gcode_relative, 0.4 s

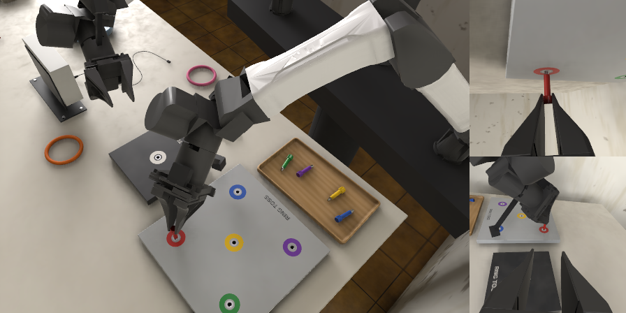R 613 -62 967, 8 93 -36, 99 -5 10, 36. L 625 160 855, 69 43 -58, -55 83 -4, 11. Camera 687 411 1406, -34 -48 -81, -85 53 4

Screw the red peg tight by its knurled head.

T1 G91 G1 X-0.4 Y0.0 Z0.3
T2 G91 G1 X-0.7 Y1.9 Z0.2 A2.6 B1.8 C-27.6 S5.8
